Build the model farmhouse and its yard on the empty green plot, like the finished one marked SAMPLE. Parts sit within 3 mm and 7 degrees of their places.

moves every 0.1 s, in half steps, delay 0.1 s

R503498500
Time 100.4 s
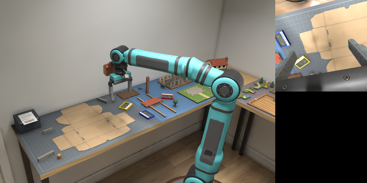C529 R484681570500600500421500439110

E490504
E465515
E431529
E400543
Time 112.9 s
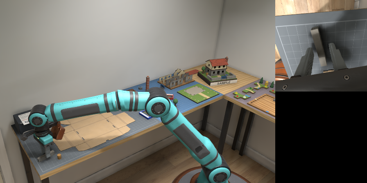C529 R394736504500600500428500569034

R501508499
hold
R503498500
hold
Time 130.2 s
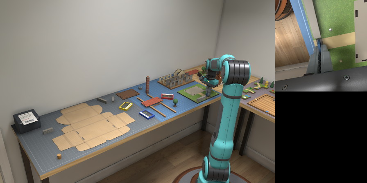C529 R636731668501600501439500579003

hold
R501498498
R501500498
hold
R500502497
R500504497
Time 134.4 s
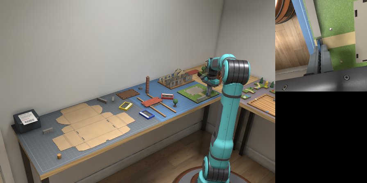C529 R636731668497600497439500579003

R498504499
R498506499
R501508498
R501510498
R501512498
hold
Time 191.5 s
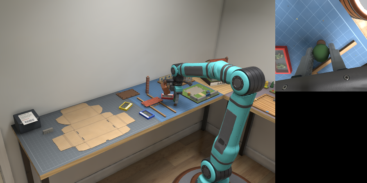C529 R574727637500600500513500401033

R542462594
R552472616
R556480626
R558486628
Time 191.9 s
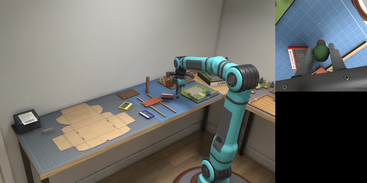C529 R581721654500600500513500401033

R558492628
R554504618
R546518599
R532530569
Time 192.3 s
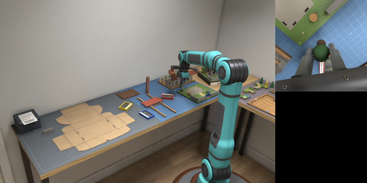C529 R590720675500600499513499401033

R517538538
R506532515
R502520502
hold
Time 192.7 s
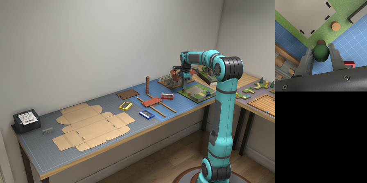C529 R593726683500600500513500401033

hold
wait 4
R499496496
hold
hold
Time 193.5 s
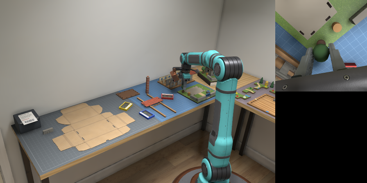C529 R593727682500600500513500401033

hold
R500500498
R498502498
R498504498
R498504498
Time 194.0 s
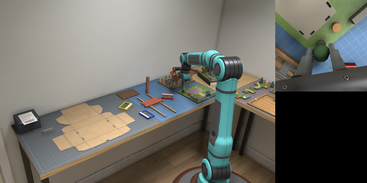C529 R593727682500600500513500401033

R500504498
R500504498
R500506498
R500506498
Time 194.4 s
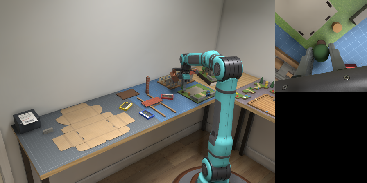C529 R593729682500600500513500401033

R500504498
hold
hold
R500500498500500500513
hold
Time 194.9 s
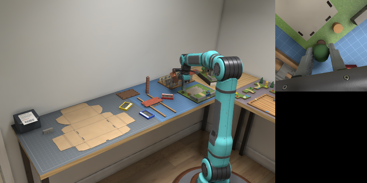C529 R593729682500600500513500401033

hold
hold
R499486496
R499468496
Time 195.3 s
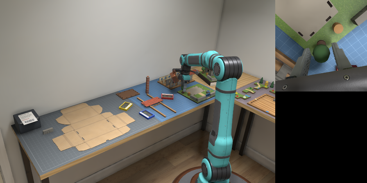C529 R593730682500600500513500401046

R497448496
R495434495
R476434485500498500489
R446444467500498502500
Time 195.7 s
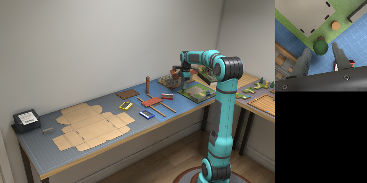C529 R593721682500600500513500401046

R412462446499496504500
R386480430499496506500
R374492422499494506500
R366500420499492508500
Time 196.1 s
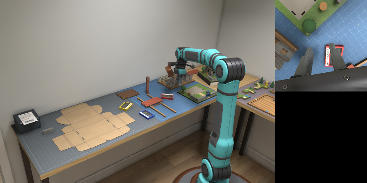C529 R578715673498600500515500401035

R365502418499492508500
R364502418498492510500
R364504418498492510500
R365504419498492512500
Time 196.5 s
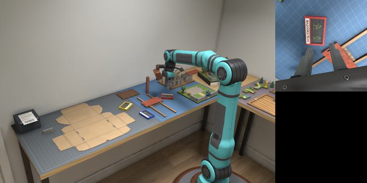C529 R554716659494600499519500402035

R364504419498490512500
R364502419497490512500
R363502419497490512500
R364504418495490513500
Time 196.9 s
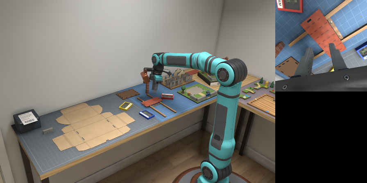C529 R531717646488599498525501403035

R364504418494488513500
R363504418494488513500
R364502417496488513500
R365502417495488515500
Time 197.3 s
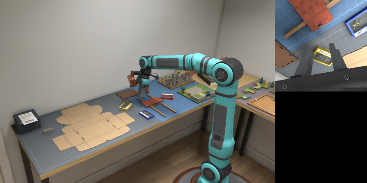C529 R507718632482598494531500405035

R365504418495488515500
R364504419495488515500
R362502419495488513500
R364502419495488513500
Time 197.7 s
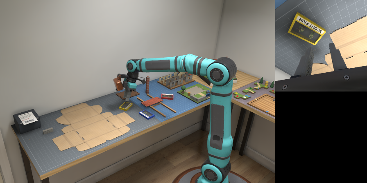C529 R483718618475596490538500408035

R365502419495488513500
R366504418494488513500
R364502419494488513500
R364502418492488512500
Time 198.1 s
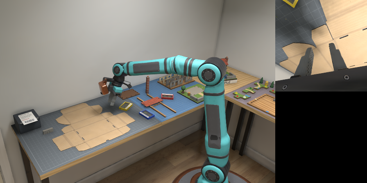C529 R460719604470594486545500411035

R364502419492490512500
R366502419493490512500
R367502419494490510500
R367502419494490510500
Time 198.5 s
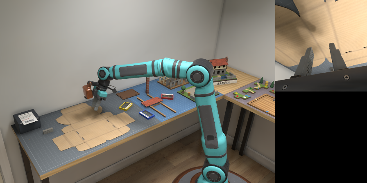C529 R436720589466592480550500414035

R366502420494492510500
R366502420494492510500
R366504420495494508500
R366506420495494508500
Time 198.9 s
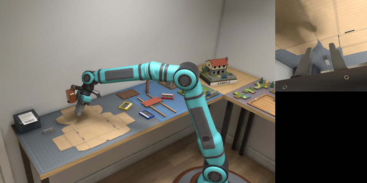C529 R413721575463589475555500416035

R370512421496494507500
R379522426497494508500
R399532438498494506500
R429538455497496505500
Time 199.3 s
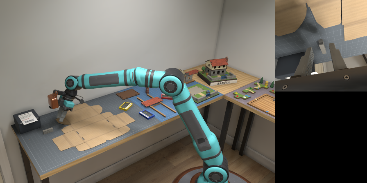C529 R391724562461588472558500418035

R460532474
R484518488
hold
hold
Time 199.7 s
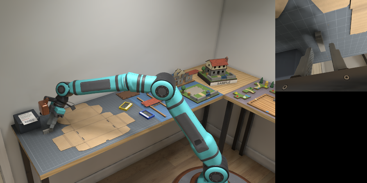C529 R383729557460587470559500419035

hold
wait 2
R504496501
hold
hold
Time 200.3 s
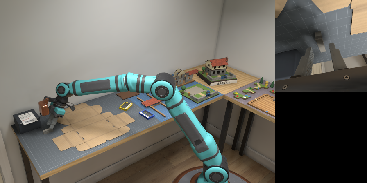C529 R383729557460587470559500419035

hold
R500504497
R495512494
R491522491
R488526489
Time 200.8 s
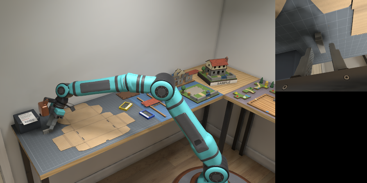C529 R382731557460587470559499419035

R489524492
R490520493
R494512495
R498508496
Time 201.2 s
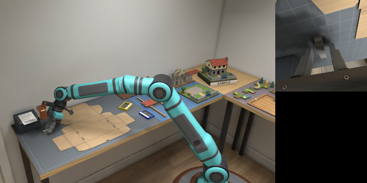C529 R380736555460587470559500419035

R500502497
hold
hold
hold
R503496500502500501473
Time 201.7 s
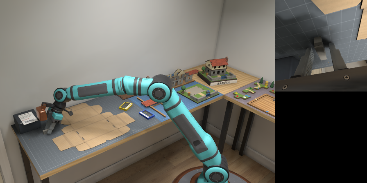C529 R380737555460587470559500419035

hold
hold
hold
R503494500
R504478501
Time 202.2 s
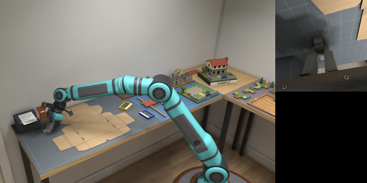C529 R380737555459587471559500419013

R509460504
R533448516500504500500
R564450531500506500500
R601460551500512500500
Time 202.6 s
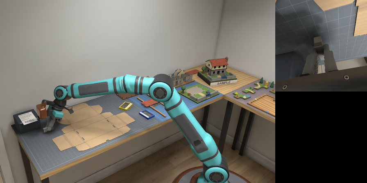C529 R383731557459587471558500418013

R630472565500514500500
R646484573500516500500
R653492577500518500500
R654496577501520498500
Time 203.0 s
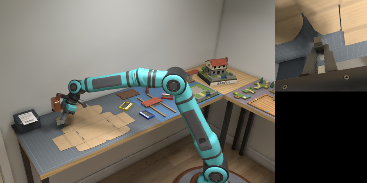C529 R404727568456586474551500414013

R653496579501520498500
R653494579501522498500
R653496578501522498500
R653496579501524498500
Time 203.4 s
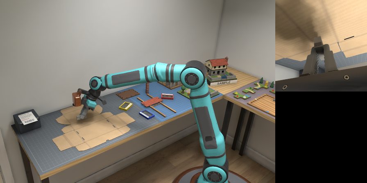C529 R431726581454586480540500408013

R654496579501526498500
R654494579501528498500
R653494580500528500500
R654494581500528500500
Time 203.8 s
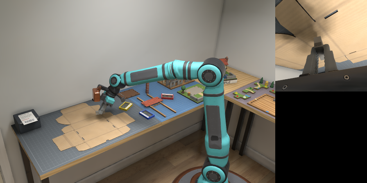C529 R457726595451586487525500403013

R653496582500530498500
R653496581502530498500
R654496581502532498500
R654496582502532498500
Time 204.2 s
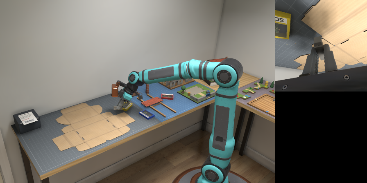C529 R483726609449586496508500400013

R654494581500532498500
R653494581500532498500
R653494582500534498500
R656496583502534498500
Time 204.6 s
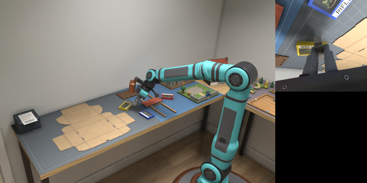C529 R510725623450586505489499401013

R655496582502534498500
R656496580502534498500
R656496582501532498500
R655496581501532498500
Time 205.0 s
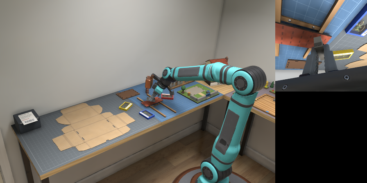C529 R537725637452586515469499405013

R655496581501532497500
R656494582501530497500
R656494582501530497500
R656494582501528497500
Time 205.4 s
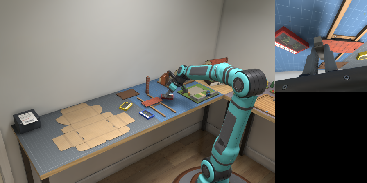C529 R564725651455586523452499412013

R656494582502528499500
R657494581502526499500
R656496580501526497500
R657496581500524497500
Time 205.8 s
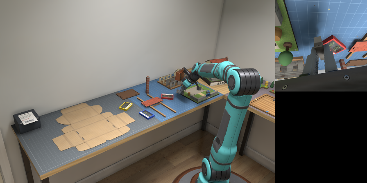C529 R590724665459586530439499421013

R656496580500524497500
R657496582502522499500
R656494582501520499500
R658496581501520499500
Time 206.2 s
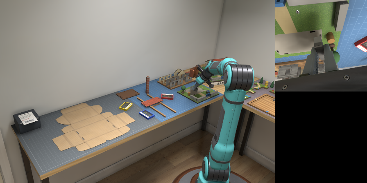C529 R617724678464586536429499430013

R654502576499518499500
R638514566499516499500
R614526551501512498500
R577536529501508498500
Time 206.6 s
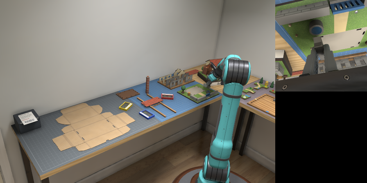C529 R642725691468587538422499437013

R545540510
R519530502
hold
R501502498
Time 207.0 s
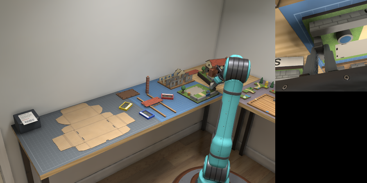C529 R650732693469587539421499439013

hold
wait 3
R497496498
hold
hold
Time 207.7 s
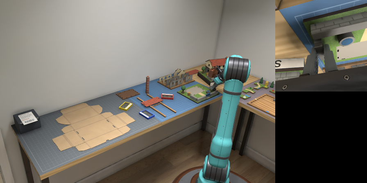C529 R650732693469587539421499439013

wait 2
R502498494
R503498492503500500500
hold
R501498496
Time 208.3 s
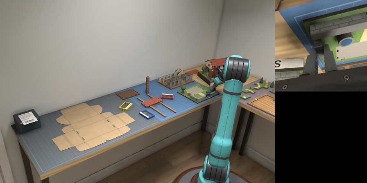C529 R650732693469586540421500439013

R500500497
R500502497
R500504497
R500506497
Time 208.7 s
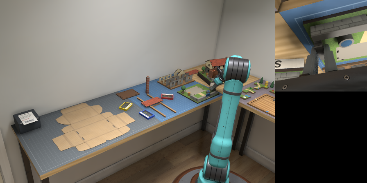C529 R650733693469586540421500439013

R500508497
R500508497
hold
hold
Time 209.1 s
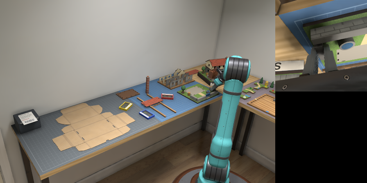C529 R650734693469586540421500439013

hold
R498500499500500500512
hold
hold
hold
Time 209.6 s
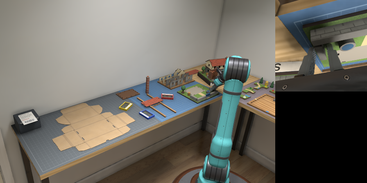C529 R650735693469586540421500439025

R503488492
R509472484
R513452480500498500500
R511434479500496500500
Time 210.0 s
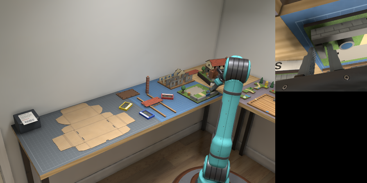C529 R652731691469586540421500439025

R496428495497486498500
R468428521492472494500
R445438545489454488500
R428454562485438484500
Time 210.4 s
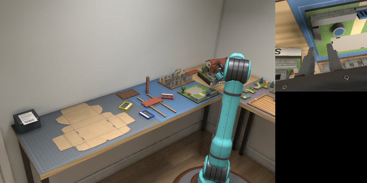C529 R648720693467589532430500428025

R428468564486426480500
R430478560487422477500
R436484556490420476500
R440486556493420475500
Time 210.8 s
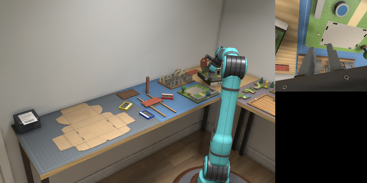C529 R636715705470595510469500405025

R443488558496420474500
R442488560499420474500
R438490564502422474500
R434490571505422474500
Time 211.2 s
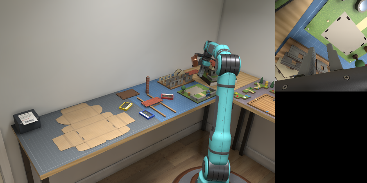C529 R626714715484599497517500402025

R432496577508426477500
R430506579510432480500
R440520568509448484500
R459532544508468490500
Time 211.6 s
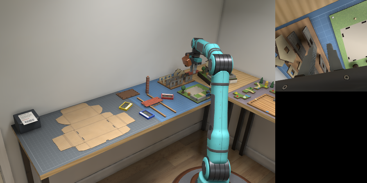C529 R614715729498600498556500417025

R479530520
R494516505
hold
R500500497
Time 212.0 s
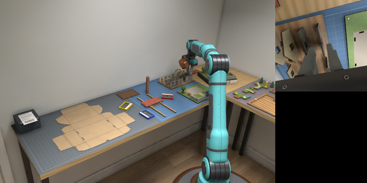C529 R612719732500600500561500420025

hold
hold
R501506498
R503514500
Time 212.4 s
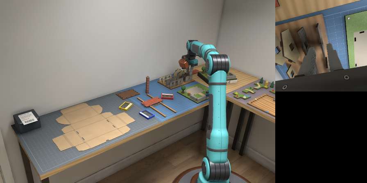C529 R612720732500600500560500420025

R503524500
R501528498498500499500
R500528497
R500524497
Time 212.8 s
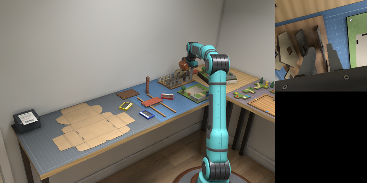C529 R612725732500600499560499420025

R500518497
R501510498
hold
hold
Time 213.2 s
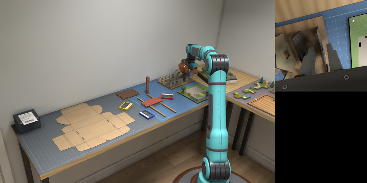C529 R612728732500600499560499420025

hold
R500496497502500501475
hold
hold
R500498497500500500500
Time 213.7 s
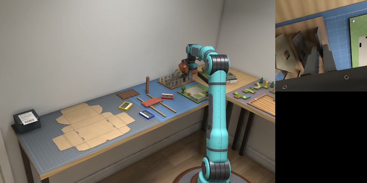C529 R612727732500600500560500420004

R500494497
R500476497
R499452494
R498424483500508500500
